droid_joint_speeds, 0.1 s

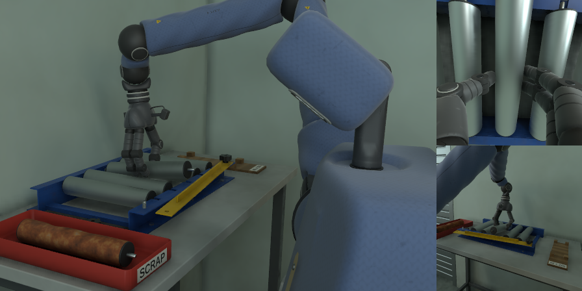R joints -11 138 7 110 -71 46 44, 573 -552 76, -13 2 -99, 20 98 -1, 42, tips 0 -33 176, 15 31 178, -15 31 178. Torso joints 368. Base. Camera 118 646 416, 20 -96 -21, -98 -22 3

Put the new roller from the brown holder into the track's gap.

[-0.06, 0.02, 0.01, -0.06, 0.01, 0.01, -0.02, 0.82, 0.000, 0.000, 0.000, 0.000, 0.000, 0.000, 0.000, 0.000, 0.000, 0.000, 0.000, 0.000, 0.00]
